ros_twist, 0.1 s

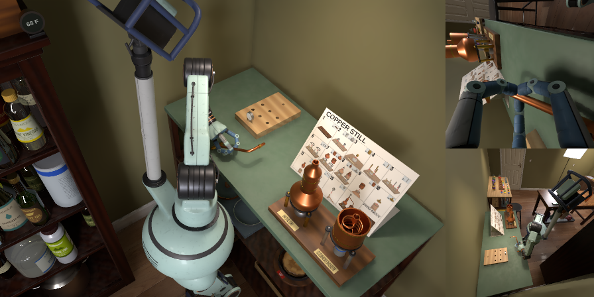R 297 208 910, 16 -86 -48, 42 50 -76, 7, tips 0 -11 130, 6 0 130, -15 8 132. Base. Camera -357 -644 2157, 38 54 -75, 82 -57 0

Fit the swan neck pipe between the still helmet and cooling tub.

twist: {linear: {x: -0.010, y: -0.001, z: 0.007}, angular: {x: -0.71, y: -0.07, z: -0.02}}
gripper: {position: 0.000}
thumb: {thumb_x: 0.000, thumb_y: 0.000, thumb_z: 0.000}
index: {index_x: 0.000, index_y: 0.000, index_z: 0.000}
middle: {middle_x: 0.000, middle_y: 0.000, middle_z: 0.000}
cmd_vel: {linear: {x: 0.000, y: 0.000}, angular: {z: 0.00}}
